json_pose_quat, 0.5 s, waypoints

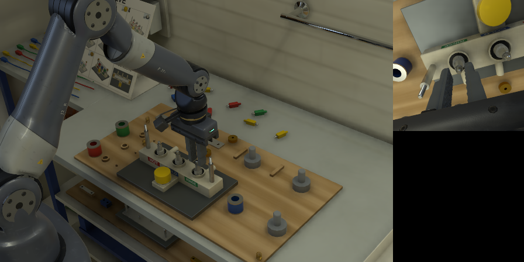R 526 30 864, 1 0 -100, -15 99 0, 20. Base. Camera -160 -925 1768, 48 66 -57, 78 -62 -7
{"arm": {"position": [0.526, 0.030, 0.864], "rotation": [0.006, -0.074, 0.997, 0.001], "gripper": 0.020}, "base": [0.000, 0.000, 0.000]}

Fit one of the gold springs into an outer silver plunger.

{"arm": {"position": [0.516, -0.021, 0.915], "gripper": 0.032}}
